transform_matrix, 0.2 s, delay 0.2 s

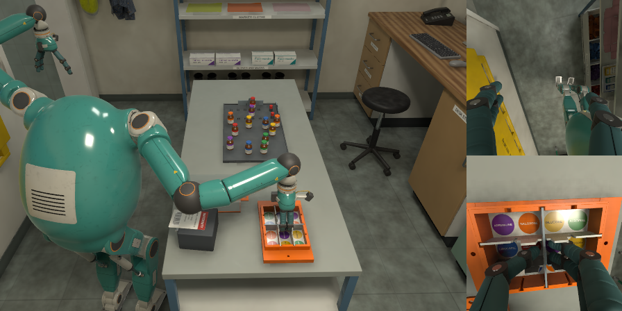R -57 -729 885, -8 -4 -100, -96 -26 9, 13, tips 0 -16 145, 12 15 147, -12 15 147. L 376 355 1126, 0 0 -100, 0 -100 0, 126, tips 0 75 145, 12 -74 147, -12 -74 147. Base. Camera -867 -758 1772, 77 19 -61, 24 -97 0
right matrix: 0.261 -0.962 -0.078 -0.057 -0.965 -0.259 -0.041 -0.729 0.019 0.086 -0.996 0.885; gripper: 0.013; thumb: 0.000 -0.016 0.145; index: 0.012 0.015 0.147; middle: -0.012 0.015 0.147
left matrix: 1.000 0.002 0.000 0.376 0.002 -1.000 -0.001 0.355 0.000 0.001 -1.000 1.126; gripper: 0.126; thumb: 0.000 0.075 0.145; index: 0.012 -0.074 0.147; middle: -0.012 -0.074 0.147
base: 0.000 0.000 0.000

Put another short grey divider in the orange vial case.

right matrix: 0.261 -0.962 -0.078 -0.057 -0.965 -0.259 -0.041 -0.729 0.019 0.086 -0.996 0.907; index: 0.012 0.015 0.146
